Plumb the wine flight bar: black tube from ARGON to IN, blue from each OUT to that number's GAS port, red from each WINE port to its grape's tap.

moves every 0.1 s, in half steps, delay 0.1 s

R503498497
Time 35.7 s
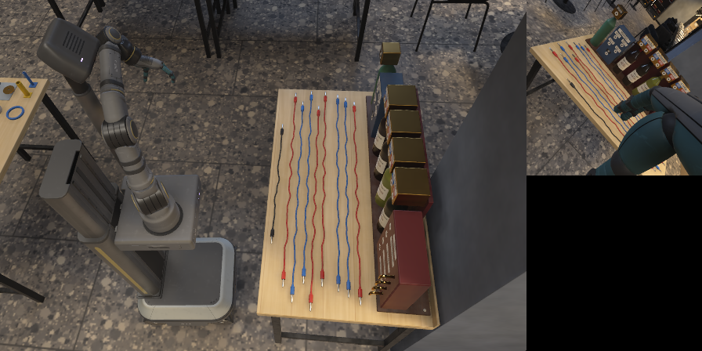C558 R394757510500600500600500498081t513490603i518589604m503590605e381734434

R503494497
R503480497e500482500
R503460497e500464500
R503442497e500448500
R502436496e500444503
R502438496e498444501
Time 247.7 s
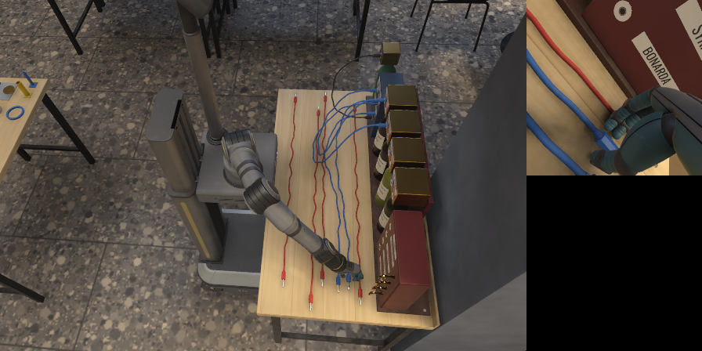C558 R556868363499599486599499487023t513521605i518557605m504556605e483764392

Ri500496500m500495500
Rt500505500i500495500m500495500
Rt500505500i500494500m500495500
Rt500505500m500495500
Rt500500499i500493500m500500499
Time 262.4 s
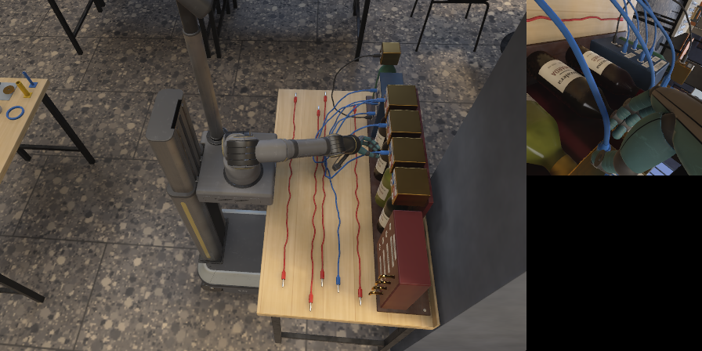C558 R581795448585548477511526596025t513521604i517558605m504558605e472732410

R488480495
R477466485
R466458469
R455456446
R447466419
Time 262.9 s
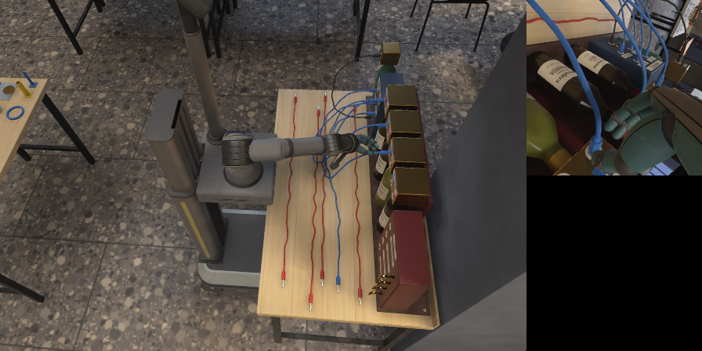C558 R576789444585548477511526596025t513521604i517557605m504558605e464732409

R444480396503500500500
R444498380504504502500e414552463
R446512373508510504500
R451520377512520505500
R456524386516528507500
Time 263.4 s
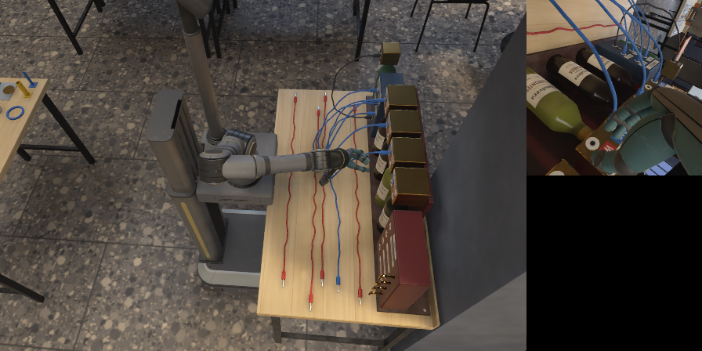C558 R565788422583550476515523596025t513521604i517557605m504558605e447742402

R461526397521534509500
R464528407522538510500
R469528416525540511500
R473530421526542512500
R474530423526542512500
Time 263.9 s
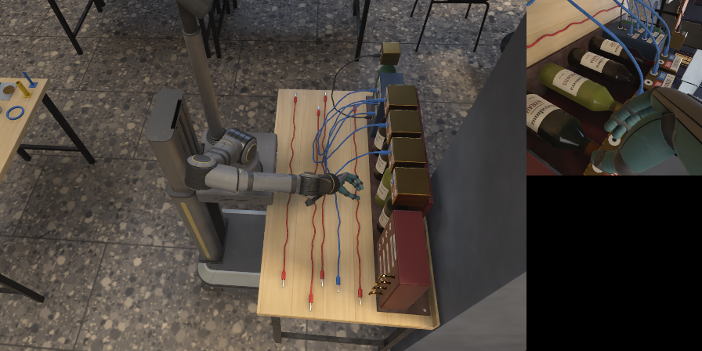C558 R557793402572560464538510592025t513521604i517557605m504558605e440744403

R475534424526542512500
R477536426524542513500
R478538427523542512500
R478540430523542512500
R478544430525542511500
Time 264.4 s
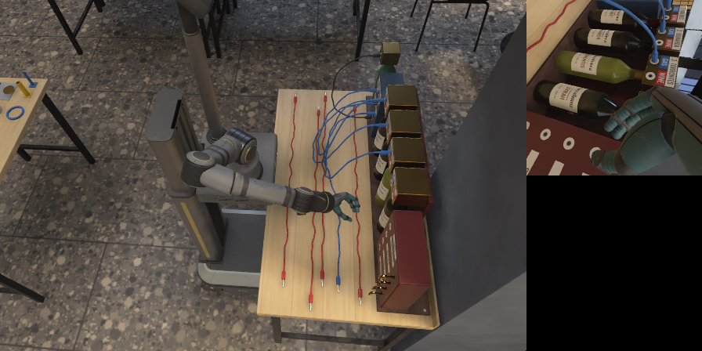C558 R552800389557571458560500580025t513521604i517557605m504558605e439742405

R478546430526542512500
R479550431526542512500
R480552433526542512500
R481556437525542511500
R484558440525542511500
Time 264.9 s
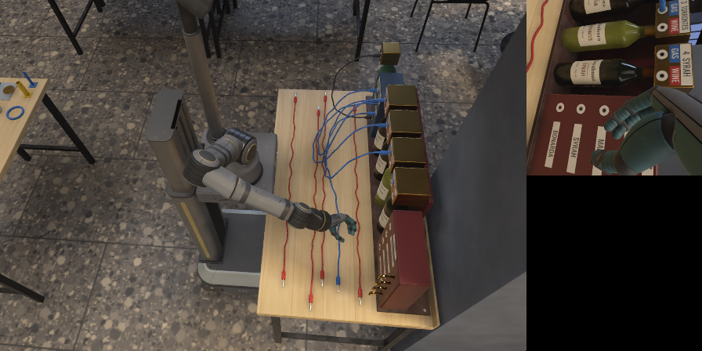C558 R547812374536584459582492556025t513521604i517557605m504558605e443741404

R485562442523542512500
R486566446524542513500
R486570449524542513500
R488572452526542512500
R490576457525542511500
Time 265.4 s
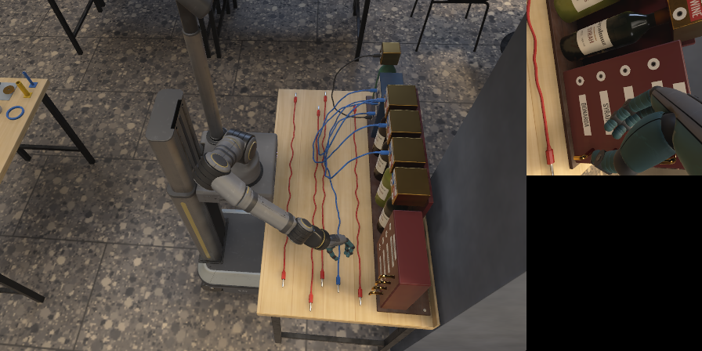C558 R543824364520592465595492532025t513521604i517557605m504558605e452742400

R493582461525540511500
R494588468525540511500
R497592471523540512500
R498590479520536512500
R500578484516530510500
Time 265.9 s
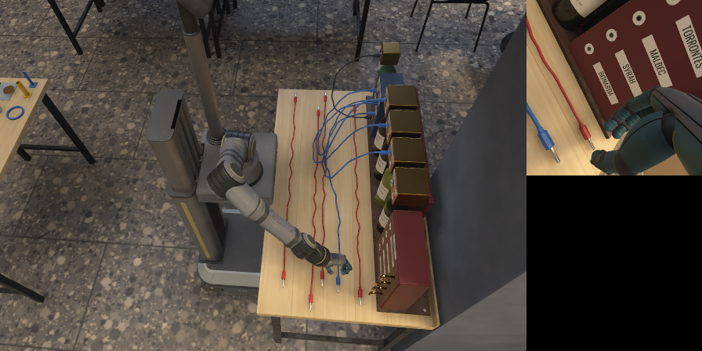C558 R541841357505598479600496503025t513521604i517557605m504558605e463748395

R499560490512522505500
R500538494508514504500
R500520497
hold
hold
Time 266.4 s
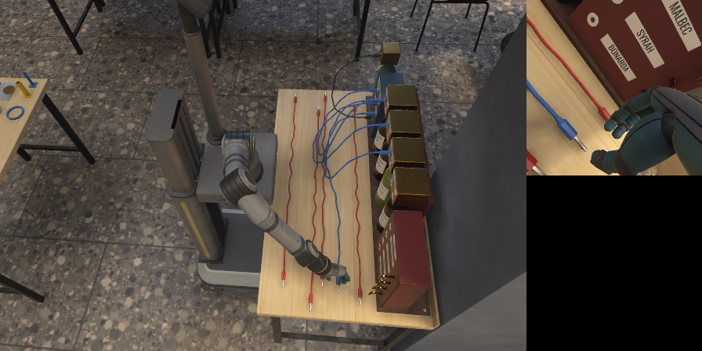C558 R541851355499599486599499490025t513521604i517557605m504558605e467751393

hold
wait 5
R504506505
R509512508
R514526514
R518538519
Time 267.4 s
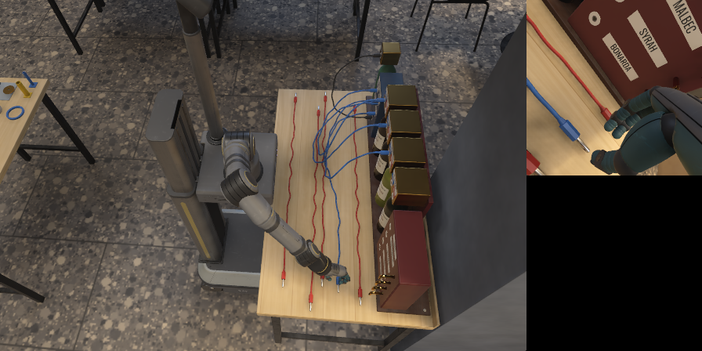C558 R542853356499599486599500490025t513521604i517557605m504558605e468752393

R521552522
R522558523498500501500
R521560519
R516556513
R509546508
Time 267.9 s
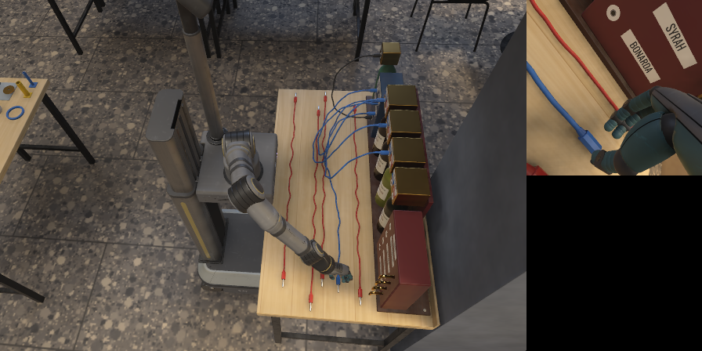C558 R546864360498599486599500490025t513521604i517557605m504558605e473760391

R505536503
R503524503
R501514502
hold
R500506500
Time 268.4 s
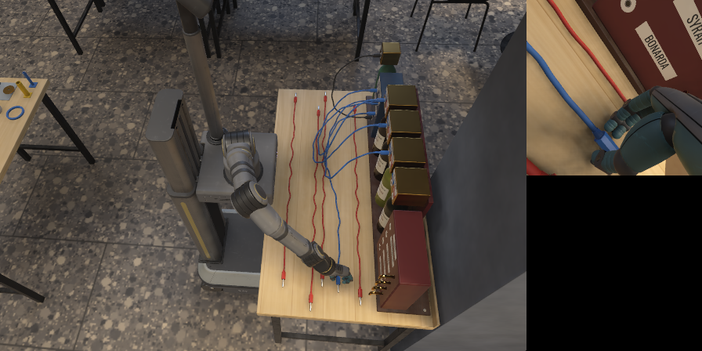C558 R547868361499599486599500490024t513521604i517557605m504558605e474763389

Ri501501501
Rt500502500i501499501m500498500
Rt500505500i500497500m500496500
Ri500496500m500496500
Rt500504500i500495500m500496500
Rt500504500m500496500
Rt500504500i500494500m500496500
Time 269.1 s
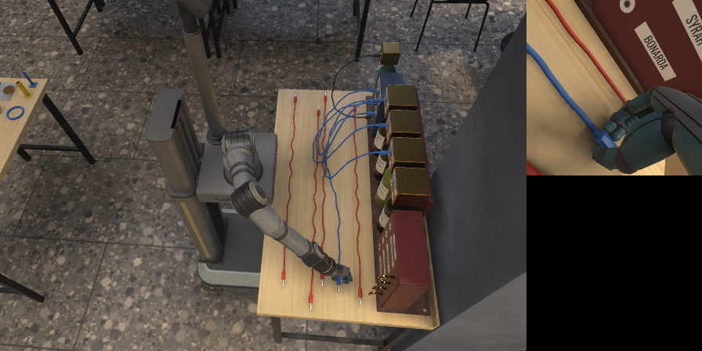C558 R547868361499599485599499490016t513526604i517555606m504553605e474764389

Rt500504500i500493499m500496500
Rt500499500i500492499m500501500
Ri500492499m500501500
Rt500506498i500495498m500498499
Rt501515496i500491497m500495499
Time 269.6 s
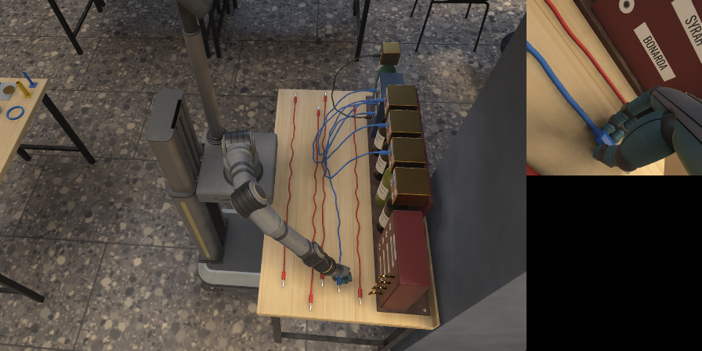C558 R547868361499599485599499490013t513526605i517552606m504552605e474764389

Rt502521492i500487494m500493497
Rt502521492i499485494m500493497
Rm500492497
Rt502519493
Ri500486495
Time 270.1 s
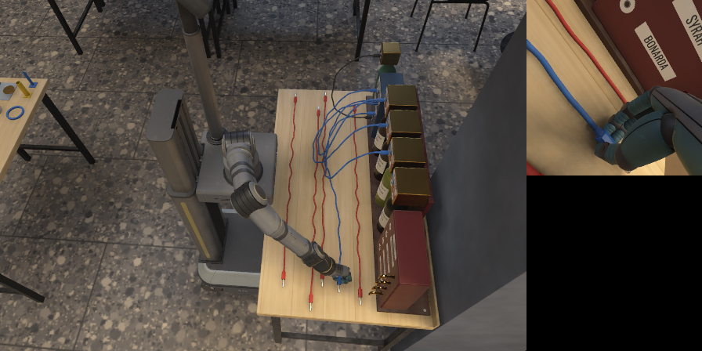C558 R547868361499599486599499490009t513529604i517551605m503551605e474764389

hold
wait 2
R498500501
R498492501
R498472501500494503500
R500450503500488503500
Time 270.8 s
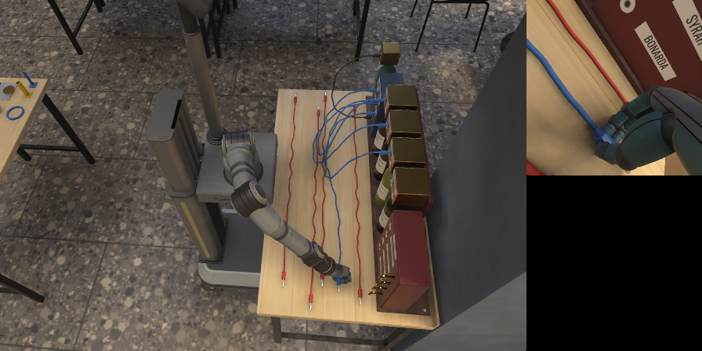C558 R547868361499599486599500490009t513529604i518551605m503550605e474762390

R501426507498478504500
R500414513497468505500
R501404520495460507500e488436529
R502400527495454507500e487436532
R504400533495452507500
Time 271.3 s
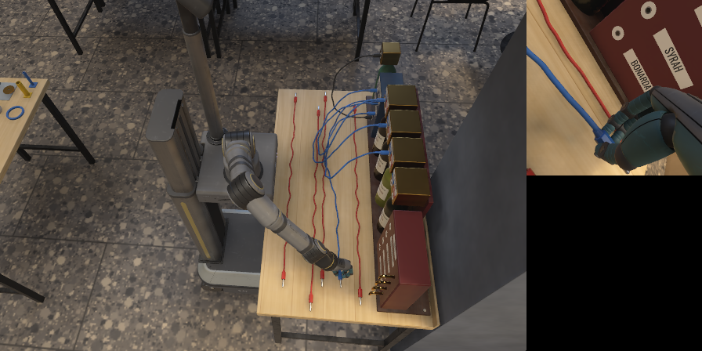C558 R547851363499598482599503512009t513529604i518551605m503550605e471751394

R506402542495450507500
R509406548496450508500
R511410553495448510500
R515412558495448510500
R516416562494448508500
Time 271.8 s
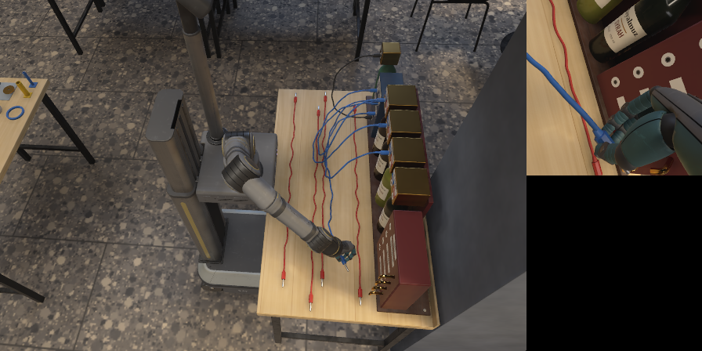C558 R548833371500598479590509542009t513529604i518551605m503550605e470740401

R517418567495450507500
R518422568496450508500
R519424573496450508500
R522426573496448508500
R523430577495448507500
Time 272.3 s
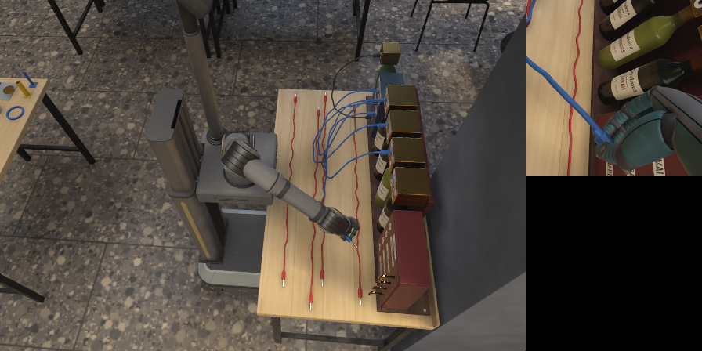C558 R551817385503597475570516570009t513529604i518551605m503550605e471733408

R525432579494448508500
R526436580494450508500
R529438581495450510500
R531440584496450508500
R533444582496452508500
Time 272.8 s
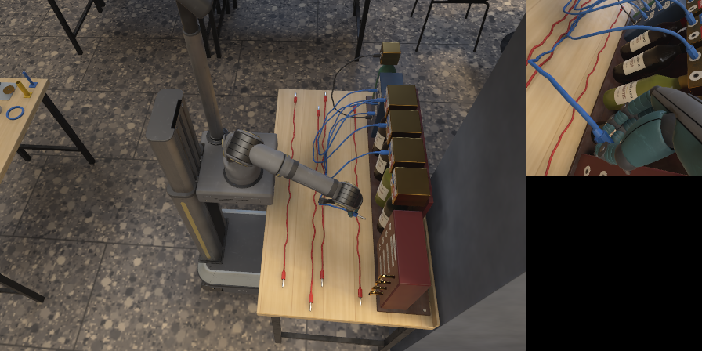C558 R557803402508596473537522590009t513529604i518551605m503550605e475730413

R537450581495456507500
R539458577495462507500
R541468567497472505500
R538478554498480504500
R531486537
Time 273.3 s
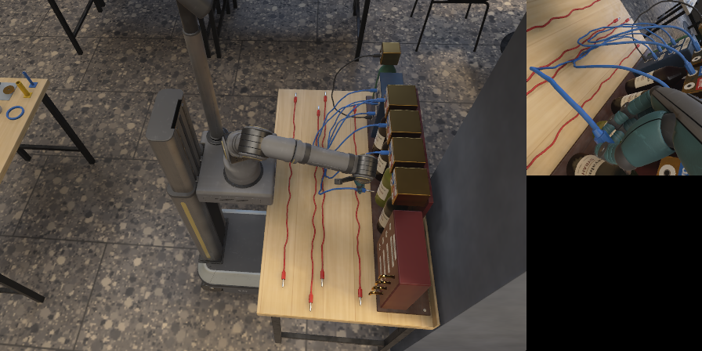C558 R565795417510596472513526596009t513529604i518551605m503550605e483731416

R522494523
hold
R507500505
hold
Rt501520492i499487495m501493496
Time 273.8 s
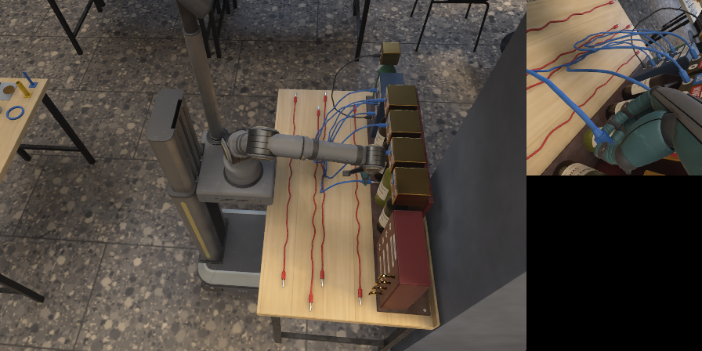C558 R567794420511596473510526596009t513529604i518551605m503550605e486732416

hold
hold
hold
hold
R504498499501498502500
R512498498500498503500t500514495i500491497m500495498
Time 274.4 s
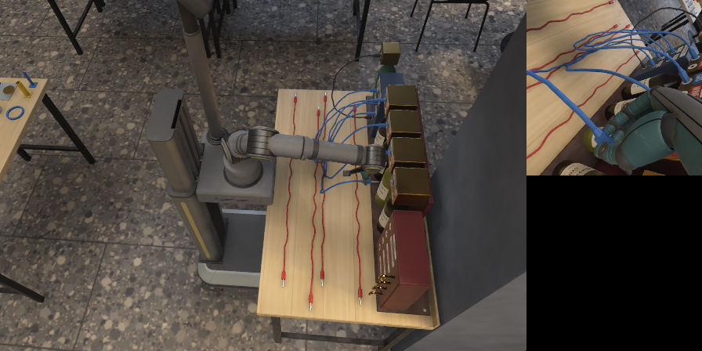C558 R568794420511596473510526596009t513529604i517551605m504550604e486732416

R523498496501494507500
R530498495502494509500
R537498495501492510500
R539498493501494507500
R537500495500496506500
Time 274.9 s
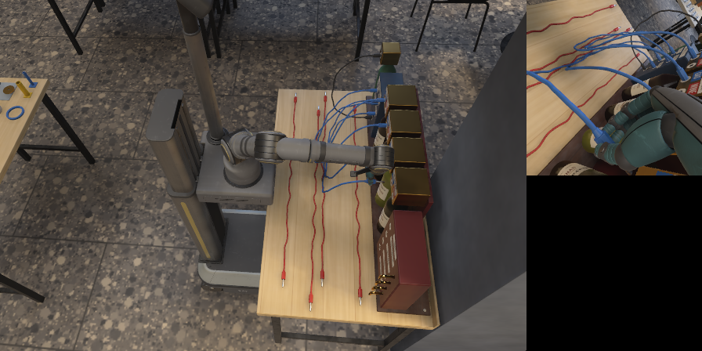C558 R572794419507596474505526596010t513528604i517551605m504550605e494737415

R533500496
R529500497500498497500
R524498498499498493500
R520500496499496490500
R519498497499496490500
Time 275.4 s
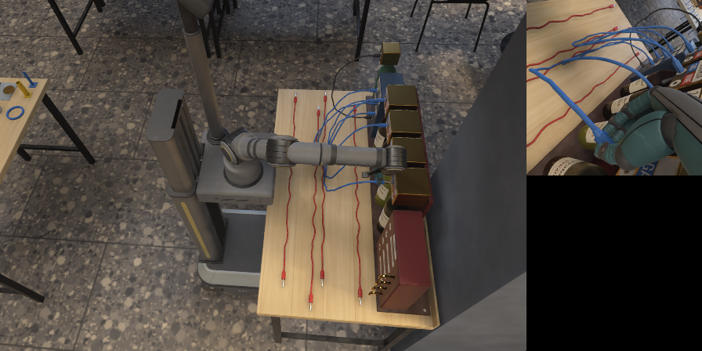C558 R579794419508596474504526597010t513528604i517551605m504550605e500741415

R516500497499498490500t500516494i500490497
R514500498t499517493i500489496
R509500498499500496500t499519492i500487495m500494497
R504500499t500520492m500493497
hold
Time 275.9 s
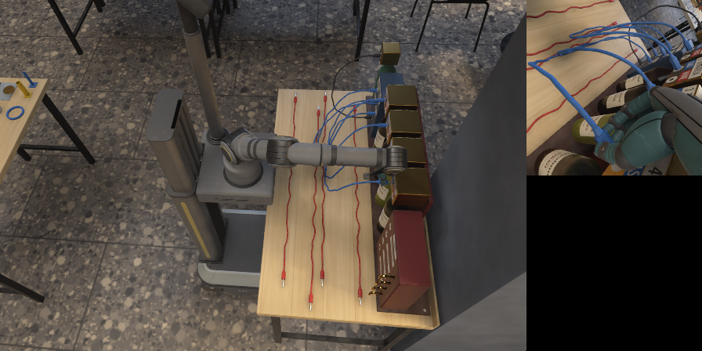C558 R581794418513596474504526597009t514529604i518551606m504550605e500741415

hold
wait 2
Rt499515495i499490497m500495498
R498500501t500505498i500497499m500498499
Rt500499500i500501500m500501500
Rt500499500i500501500m500501500
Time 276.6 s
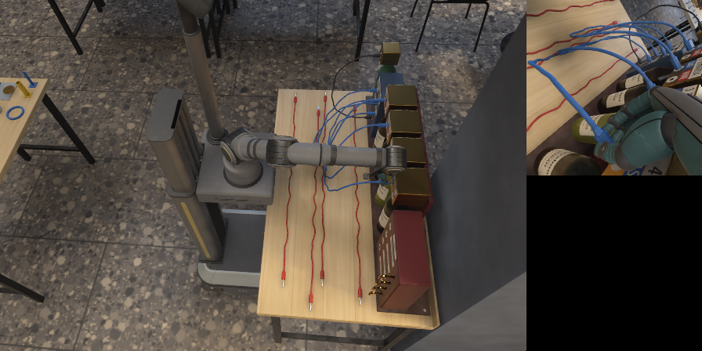C558 R581794418513596474504526596011t514528604i518552606m504551605e499741415

R497498500500498497500t500499500i500502500m500502500
R497498500501498492500t500498500i500502500m500503500
R494500500500496484500t500496500i500504500m500505500
R492500499498496476500t499496500m500503500
R489502499499494467500m500502500
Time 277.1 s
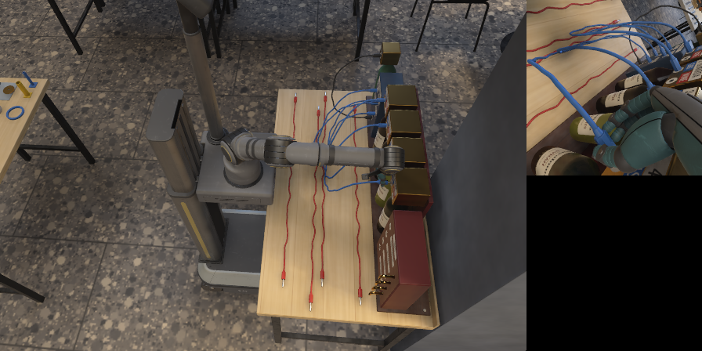C558 R580794419518595474504526597019t514524604i518556606m504555605e495739414

R487502500496492461500
R486502502497492456500
R484504500497492456500e422478485
R484504500498492454500
R486504499498490454500
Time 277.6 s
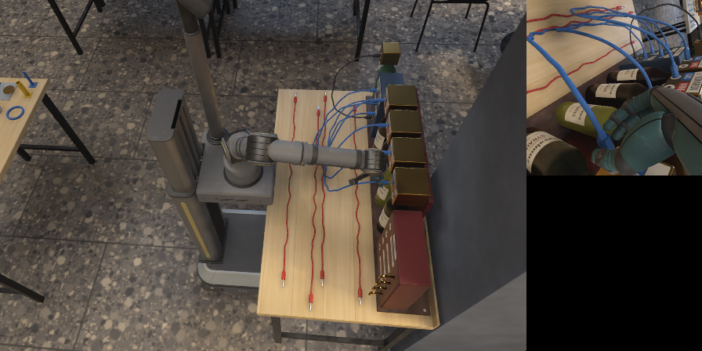C558 R578794419548584474507527596022t513522604i518557606m504556605e481733412

R487504500497490453500
R487504500495490454500
R487506500495492454500
R487504500497492456500
R489504499498492457500
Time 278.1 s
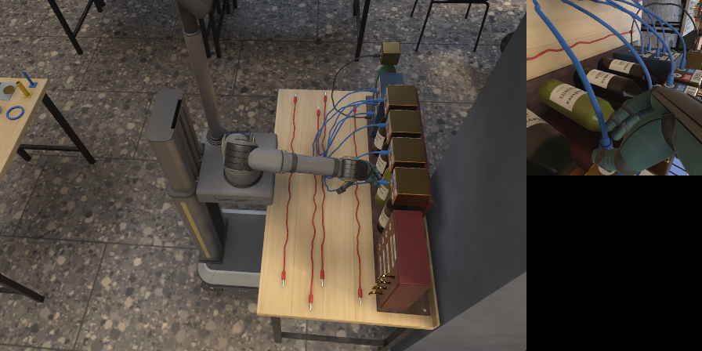C558 R577795419571566475509527596022t513522604i518557606m504556605e467735406

R492502499499492464500
R494502500498494473500
R496502501499496480500
hold
hold
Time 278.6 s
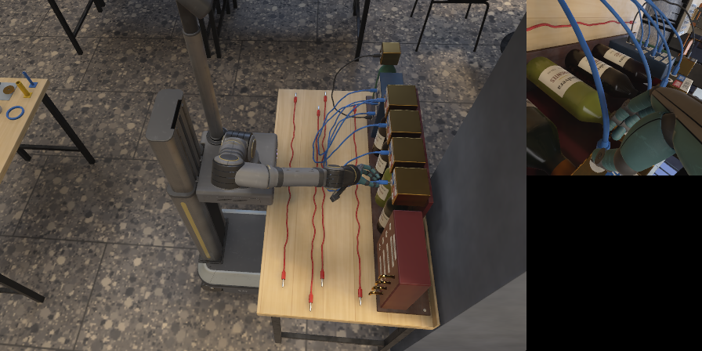C558 R575795419584549478510526596022t513522604i518557606m504556605e459743399

hold
Rt500503500i500495499m500498500
Rt500506500i500493499m500496500
Rm500496500
Rt500505500i500495500m500496500
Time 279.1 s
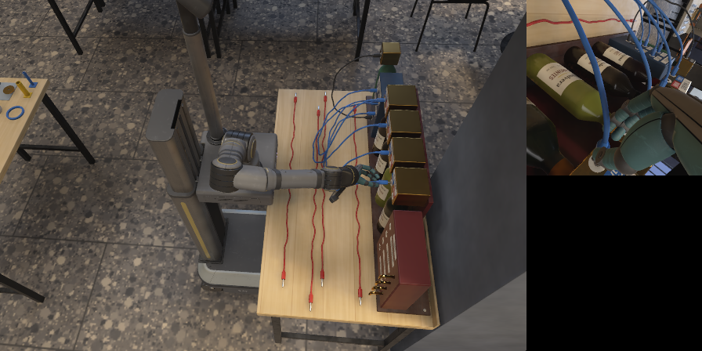C558 R575795419585548478510526596015t513526605i518552605m504554605e459743399

Rt500504500i500496500m500496500
Rt500504500i500496500m500496500
Rt500504500i500495500m500496500
Ri500495500m500496500
Rt499500500i499500500m500495500
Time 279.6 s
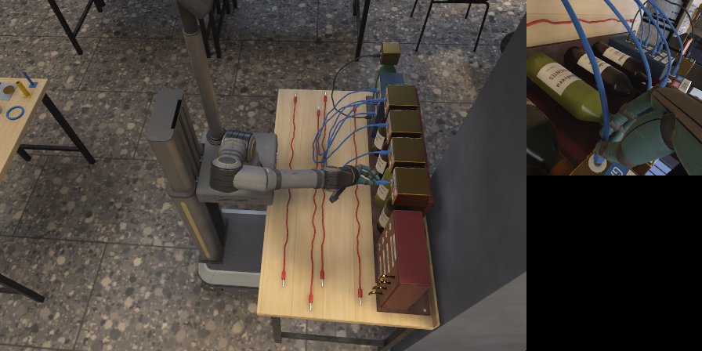C558 R575795419585548478510526596005t513530605i518547606m504548605e459743399

Rt500510497i499494498m500497499
Rt502525489i498484493m500493496
Rt504531485i498480490m500490494
hold
R506500498i497483491
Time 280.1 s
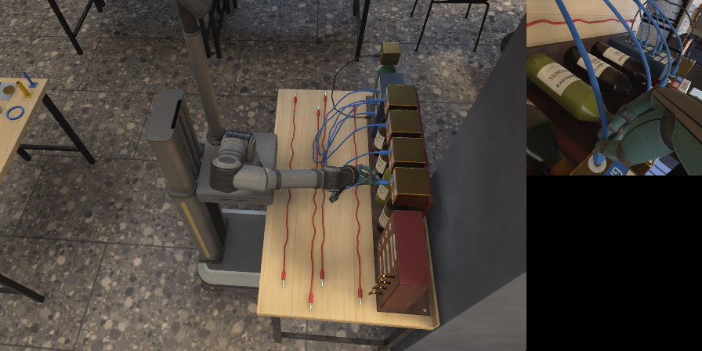C558 R575795419585548478510526596001t513532605i519544605m503547605e459743399

R512500498t504530484i497481490
R519500497t504534481i497479488m502488494
R526500497t505536478i497476486m502487493
R532500494t506538476
R536502493m499486492
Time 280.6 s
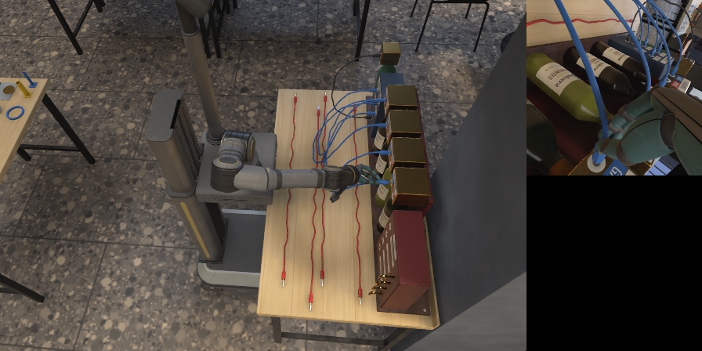C558 R576794419585548478510525596001t513533604i519544605m506548606e461743399

R538502492
R532502494t505535479i497478487m500487493
R521500500t505533480i496476486m501497499
Rt505532480i496475486
R511502504t505533479m500498499
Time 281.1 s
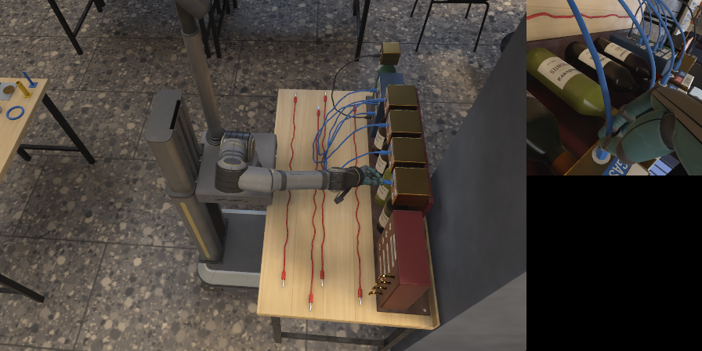C558 R579794418585548478511525596000t513536603i519545606m504537600e464744398

R504502505i496474485m500497499
R497500505t505534478
R492500506
R494500508i496473485
hold
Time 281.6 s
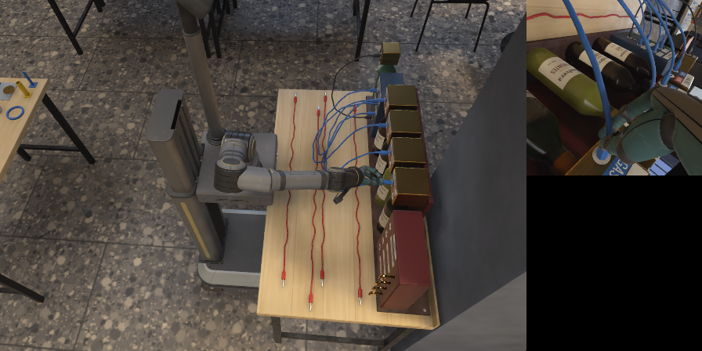C558 R578795417585548477511526596000t512537603i519545606m503537601e462743398

R496500508
Rt506534478i496472484
hold
Rm501497498
Rt505531481i497476486m501499499
Rt503514493i498490494m500507502
Rt501492500i500506499m500516504
Rt501484501i500512500m499516504
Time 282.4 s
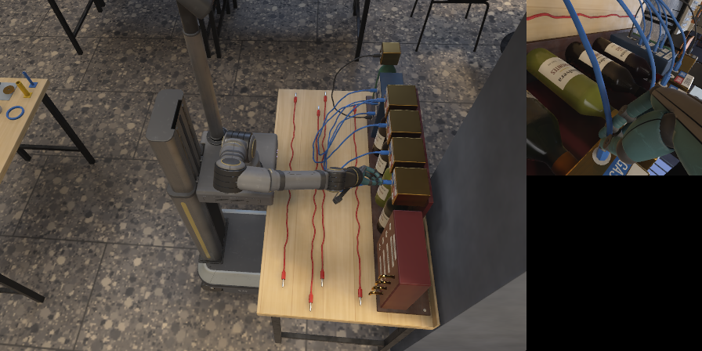C558 R578795417585548477511526596000t513536603i518547605m504539600e461743398

Rt500482502i500512500m499517505
Ri499509500m500518504
Rt500496500i499503499m501507501
Ri499500500m501502500
R498496501t500501500i500499500m500498500
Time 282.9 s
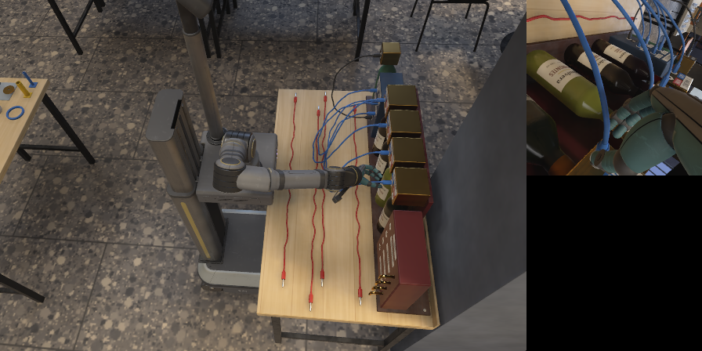C558 R578795418585548478510526596026t513521604i517559605m504559605e461743399

R496490501
R486478499501502502500
R475466495504506502500
R462456485508514504500
R450452472512522505500
